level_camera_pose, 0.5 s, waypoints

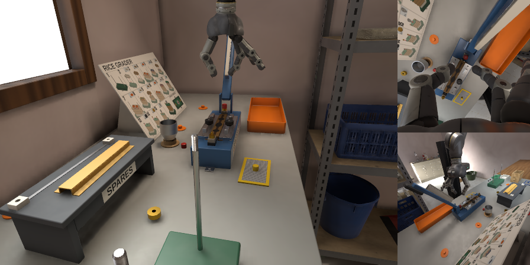R 76 130 840, -4 99 16, 98 0 20, 38, tips 0 -32 176, 30 124 157, 0 30 178, -30 125 157. Base. Camera 356, -2 39 92, 100 4 0
R519532460496599516598500520038t500500500i500500500m500500500r500500500 B500500500

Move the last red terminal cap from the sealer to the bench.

R521556462499598521600500502038t500499500
